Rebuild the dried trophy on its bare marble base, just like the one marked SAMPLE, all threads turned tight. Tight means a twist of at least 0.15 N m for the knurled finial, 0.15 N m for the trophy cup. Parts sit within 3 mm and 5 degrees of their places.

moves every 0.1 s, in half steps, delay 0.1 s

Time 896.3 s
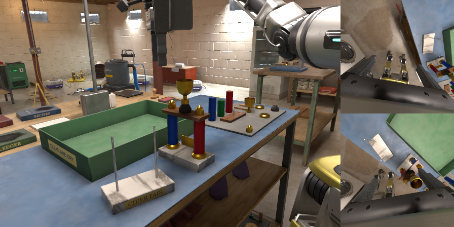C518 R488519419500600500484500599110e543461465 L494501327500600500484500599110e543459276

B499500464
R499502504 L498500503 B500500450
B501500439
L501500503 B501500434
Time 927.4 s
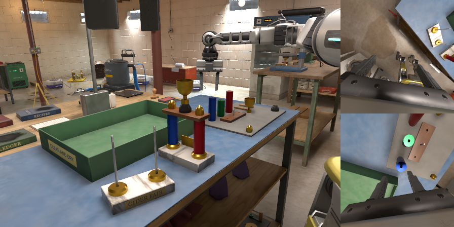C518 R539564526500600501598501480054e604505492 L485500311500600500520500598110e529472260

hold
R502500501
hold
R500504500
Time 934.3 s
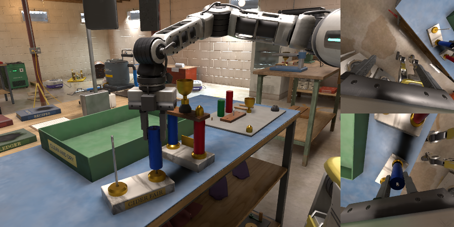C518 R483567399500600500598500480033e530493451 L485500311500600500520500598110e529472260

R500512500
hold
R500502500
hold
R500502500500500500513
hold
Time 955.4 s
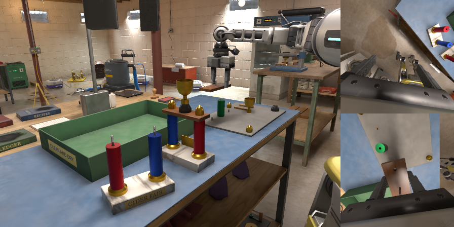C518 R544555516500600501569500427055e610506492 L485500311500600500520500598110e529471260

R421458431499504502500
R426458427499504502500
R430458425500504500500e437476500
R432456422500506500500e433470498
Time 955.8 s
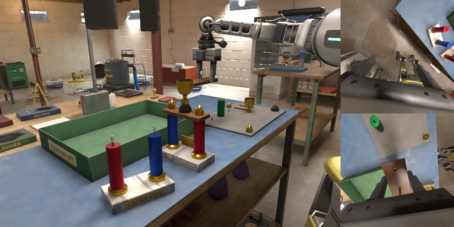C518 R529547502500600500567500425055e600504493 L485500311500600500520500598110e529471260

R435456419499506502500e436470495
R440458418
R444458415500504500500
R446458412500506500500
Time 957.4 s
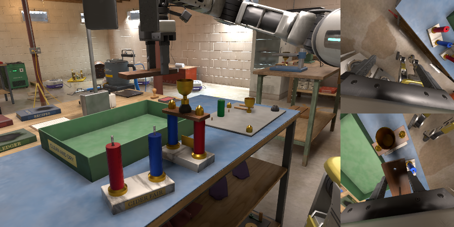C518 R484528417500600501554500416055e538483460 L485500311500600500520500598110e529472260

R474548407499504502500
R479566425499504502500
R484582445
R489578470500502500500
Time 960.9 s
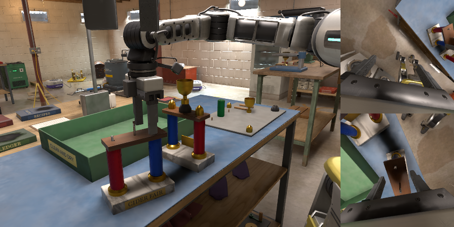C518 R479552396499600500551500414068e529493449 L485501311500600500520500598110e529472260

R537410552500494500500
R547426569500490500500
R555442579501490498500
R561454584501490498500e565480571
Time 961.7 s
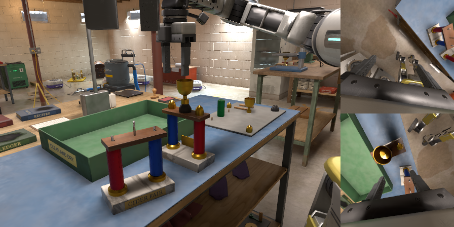C518 R501526428499600500563500422068e556485478 L485500311500600500520500598110e529471260

R574510587500488500500
R575524585501488498500
R572538579501488498500
R570550575501490498500
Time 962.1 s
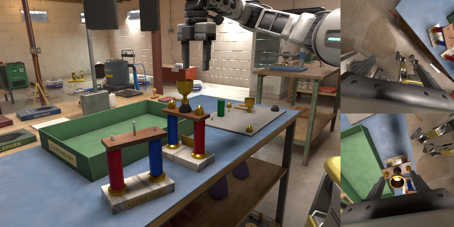C518 R516528445499600500569500427068e572491487 L485501311500600500520500598110e529471260

R572556569501490498500
R574558565501490498500
R575558564500490500500
R577558561500490500474
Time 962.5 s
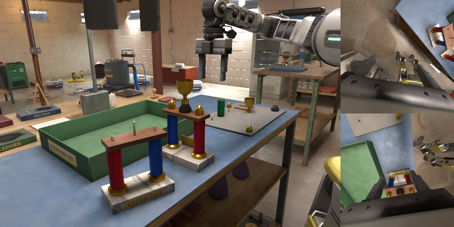C518 R534542462500600500575500434068e601503493 L485501311500600500520500598110e529471260

R580558557501490498500
R582558554501490498500e607536472
R583558552500490500500e604538462
R584558551500490500500
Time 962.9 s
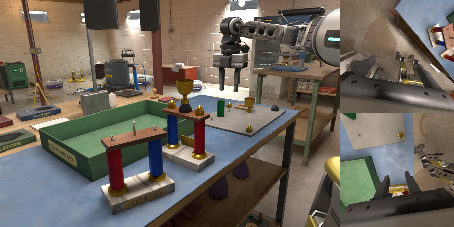C518 R551555475500600500580500440042e625511487 L485501311500600500520500598110e529471260

R584562548501490498500
R577570543501490498500
R561584535500492500500e554506460
R543592525e533506474
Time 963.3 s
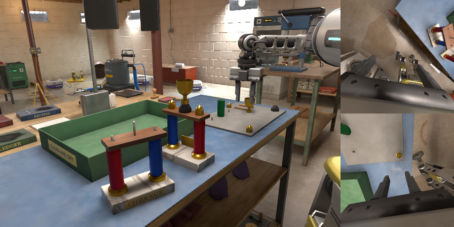C518 R567567484500600500584500446042e639513479 L485500311500600500520500598110e529471260

R524582514500498500500e511502491
R510562507e499500502
R502532501
hold
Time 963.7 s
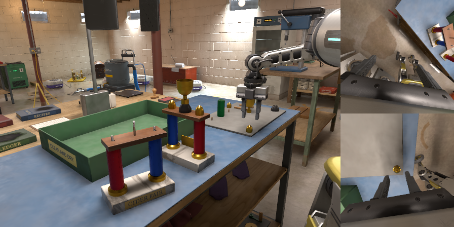C518 R573586488500600499585500448042e643514476 L485501311500600500520500598110e529472260

hold
hold
R500518500
R500534500
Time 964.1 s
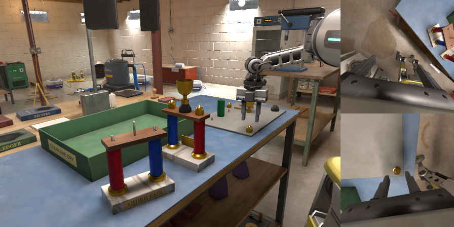C518 R573586487500600500585500447042e643514476 L485500311500600500520500598110e529472260

R499540502
R499540502
R500532500e491504506
R500522500e492504504
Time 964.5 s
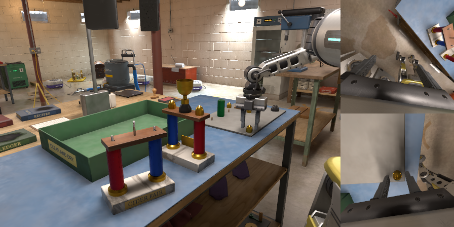C518 R573596488500600499585500447042e640514478 L485500311500600500520500598110e529471260

R500512500e496502502
R500504500501500498500e499502502
hold
hold
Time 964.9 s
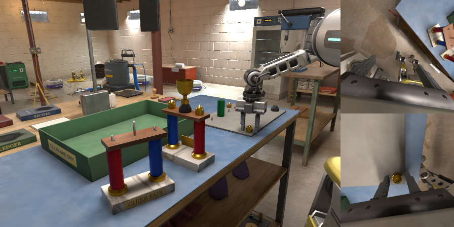C518 R573598488501600500585500447042e639514479 L485501311500600500520500598110e529472260

R500500500500500500460
R500500500500500500460
R500500500500500500460
R500500500500500500490
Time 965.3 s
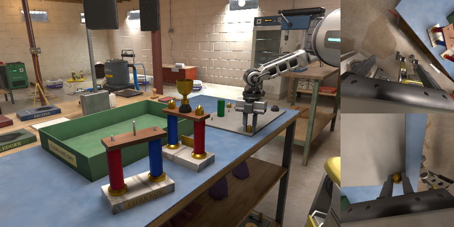C518 R573598488501600500585500447023e639514479 L485500311500600500520500598110e529472260

R500494500500500500490
R497470498500498500490
R490442493500494500500
R468424480500484500500e494496505
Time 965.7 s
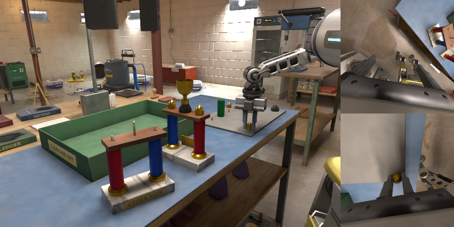C518 R573593487500600500586500448023e639514478 L485500311500600500520500598110e529472260

R442416467500472500500e468502522
R427416462500466500500
R422420458500464500500
R423424457500464500500
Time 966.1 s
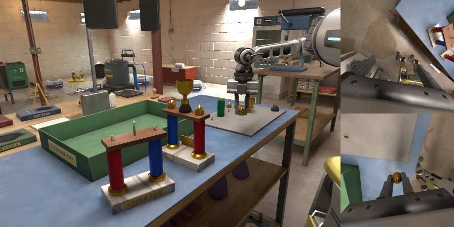C518 R558573479500600501596500471023e629512485 L485500311500600500520500598110e529471260

R423424457500464500500
R424422455500464500500
R427422454500464500500
R428422453497464501500
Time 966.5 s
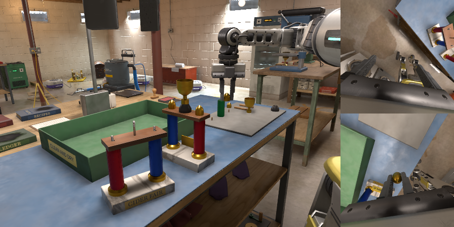C518 R541555469500600501600500499023e609506492 L485501311500600500520500598110e529471260

R428422450497464501500
R429422448500464500500
R433422446500464500500e406448491
R434422445500464500500
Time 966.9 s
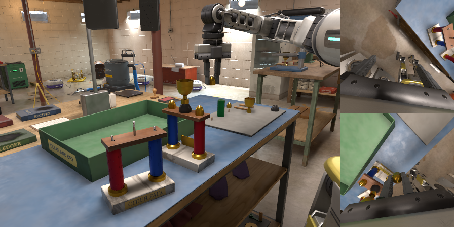C518 R528540459501600500597499523023e593500493 L485501311500600500520500598110e529471260

R433422442502462501500
R431432438500460500500
R428442431499458502500
R424458423499454502500
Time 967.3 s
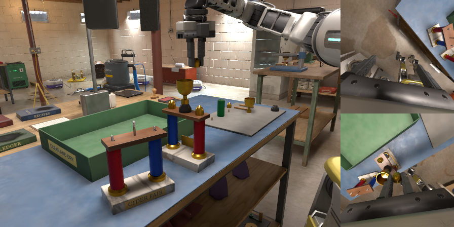C518 R510523444500600500584500554023e567486484 L485500311500600500520500598110e529472260

R422476419500452500500e410468440
R423496415500452500500e416476435
R424514413499452502500
R427530416499454502500
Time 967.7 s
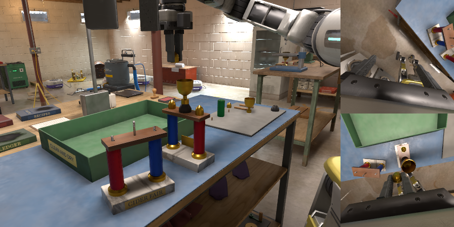C518 R494521425501600500559499581023e548481470 L485501311500600500520500598110e529472260

R429540417499454502500
R430548418501454503500
R432552419501456503500
R431552421500456500500
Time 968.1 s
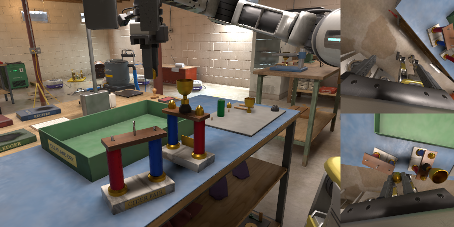C518 R480529409500600500531500595023e536484457 L485500311500600500520500598110e529472260

R431552421500456500500
R431552421501456503500
R436550424501458503500
R451548444501468503500
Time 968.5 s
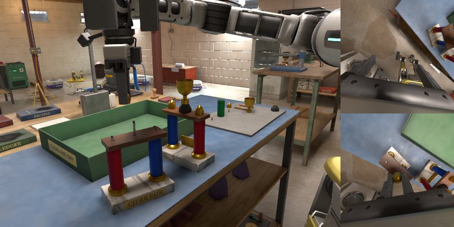C518 R465540391501600500498500600023e525491435 L485501311500600500520500598110e529472260

R469542467501480503500
R485526487
hold
R499500502500500500500
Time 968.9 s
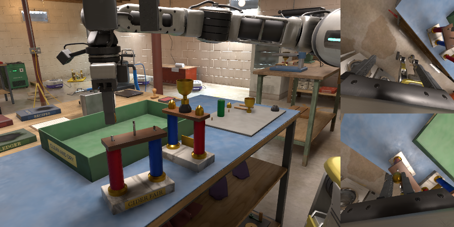C518 R460547384500600500485500599023e522496421 L485500311500600500520500598110e529472260

R501500503
R499504502
R499520502
R501536503
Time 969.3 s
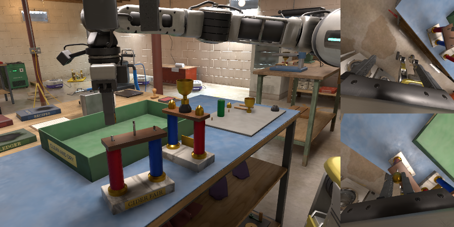C518 R460549384500600500485500599023e522497421 L485500311500600500520500598110e529472260

R499538504
R499532502
R500526500
R501518498
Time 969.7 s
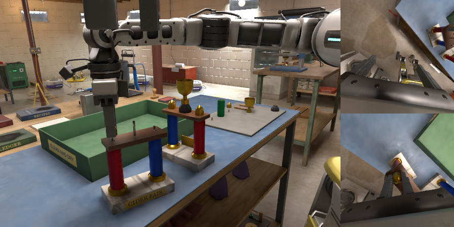C518 R460557385500600500485500599023e521501422 L485501311500600500520500598110e529472260

R500510500
hold
hold
R500502500500548500500
R500502500500596500500
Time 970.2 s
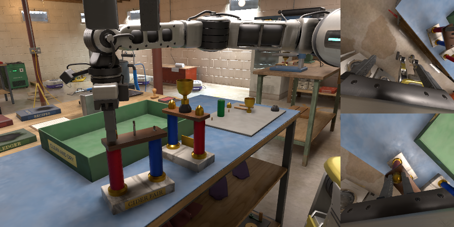C518 R460558384500600500490500599023e521501422 L485500311500600500520500598110e529472260

R500502500500612500500
R500502500500614500500
R502502501500616500500
R502502501500616500500
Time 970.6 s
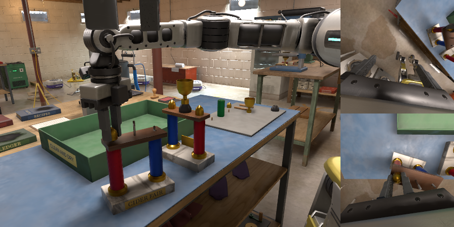C518 R460558384500600500559500581023e521501421 L485501311500600500520500598110e529472260

R502502501500614500500
R502502501500614500500e502490501
R502502501500614500500
R502502501500614500500
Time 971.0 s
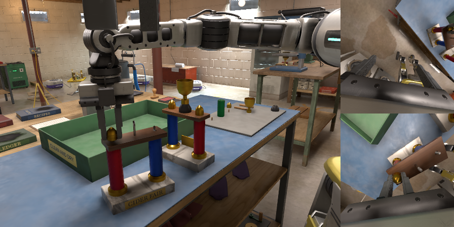C518 R459558384500600500600500508023e521500421 L485500311500600500520500598110e529471260

R502502501500614500500
R502502501500614500500
R502502501500616500500
R503502499500616500500
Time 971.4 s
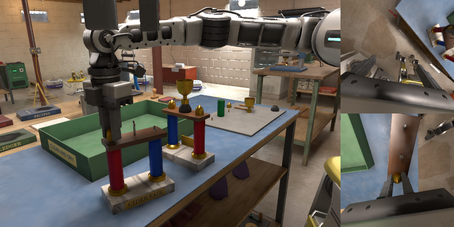C518 R459558384500600500563500423023e521499421 L485501311500600500520500598110e529471260

R501502498500614500500
R501502498500614500500
R501502498500614500500
R501502498500614500500
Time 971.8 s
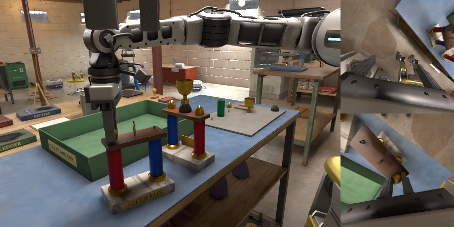C518 R459558384500600500482500402023e522499421 L485501311500600500520500598110e529471260

R501502498500614500500
R501502498500614500500
R501502498500614500500
R501502498500614500500
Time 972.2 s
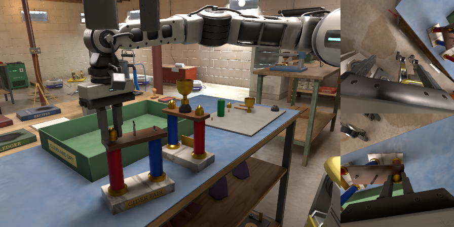C518 R459558385500600500414500450023e522498421 L485500311500600500520500598110e529471260

R500502500500612500500
R498502499500612500500
R498502499500614500500
R498502499500606500500
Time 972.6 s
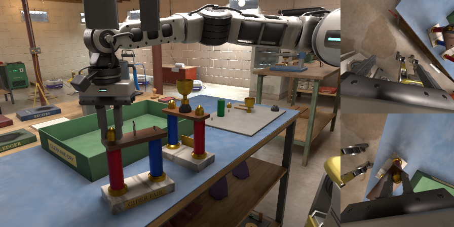C518 R460558385500600500405500532023e522497420 L485500311500600500520500598110e529471260

R498502499500566500500
R498502499500524500510
hold
hold
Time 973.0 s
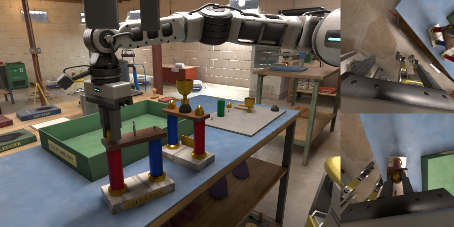C518 R460558384500600500426500567025e522497420 L485500311500600500520500598110e529471260

hold
R502498501500490500500
R500500500500450500500
R500500500500406500500
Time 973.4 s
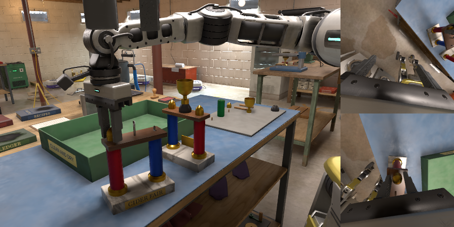C518 R459558384500600500421500561033e522497420 L485500311500600500520500598110e529471260

R500500500500386500500
R500498500500382500500
R500500500500382500500
R500500500500382500500
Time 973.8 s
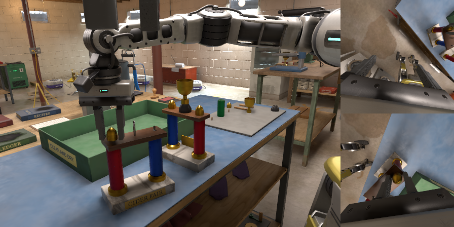C518 R459558384500600500400500492033e522498421 L485500311500600500520500598110e529471260

R500500500500382500500
R500498500500382500500
R502498501500382500500
R502500501500382500500
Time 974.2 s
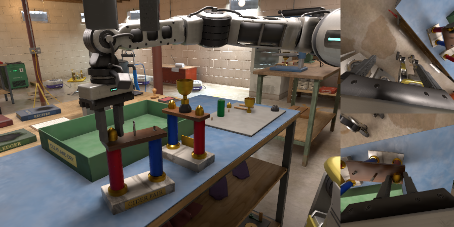C518 R459558384500600500454500411033e522499421 L485500311500600500520500598110e529471260

R500502500500382500500
R501502498500382500500
R501500498500382500500
R500498500500380500500
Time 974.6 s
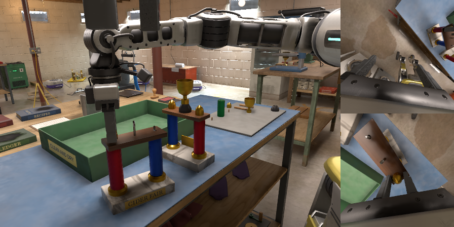C518 R460558384500600500540500408033e521500422 L485501311500600500520500598110e529471260

R499500502500382500500
R499500502500382500500
R499500502500382500500
R500500500500382500500
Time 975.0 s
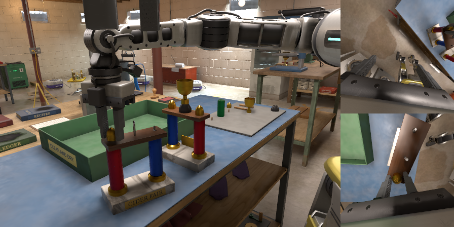C518 R460558385500600500597500474033e521501422 L485500311500600500520500598110e529471260

R500500500500382500500
R500500500500382500500
R500500500500382500500
R500500500500382500500
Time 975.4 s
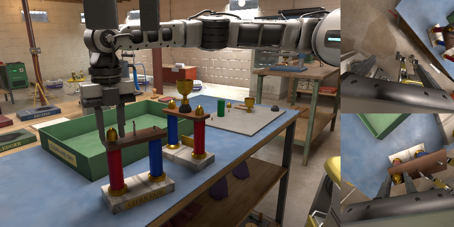C518 R460558385500600500580500559033e521501422 L485500311500600500520500598110e529471260

R500500500500382500500
R498500499500382500500
R498500499500382500500
R500500500500388500500
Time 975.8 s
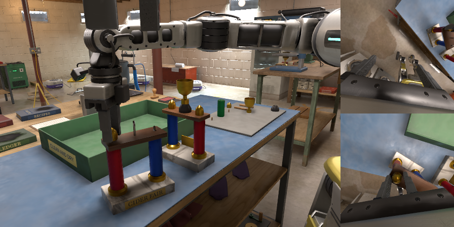C518 R459558385500600500504500600033e521502422 L485500311500600500520500598110e529471260

R500500500500430500500
hold
hold
R500500500502500501500
